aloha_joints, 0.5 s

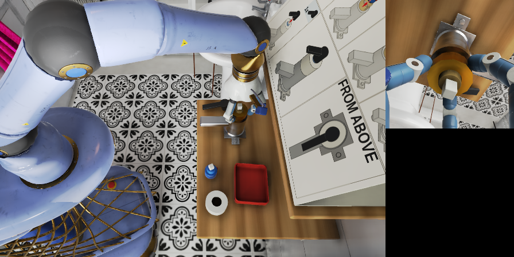R joints 29 41 32 82 -24 62 -141, 595 -87 908, 3 -2 -100, -84 53 -4, 46, tips 0 -31 146, 27 15 146, -26 15 146. Torso joints 479. Camera 335 -405 1486, 18 47 -86, 92 -39 -3
[0.510, 0.715, 0.556, 1.430, -0.424, 1.079, -2.453, 0.32, 0.000, -0.031, 0.146, 0.027, 0.015, 0.146, -0.026, 0.015, 0.146, 0.479]

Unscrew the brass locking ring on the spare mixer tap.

[0.447, 0.689, 0.451, 1.436, -0.346, 1.053, -2.039, 0.39, 0.000, -0.035, 0.146, 0.031, 0.018, 0.146, -0.030, 0.017, 0.146, 0.479]
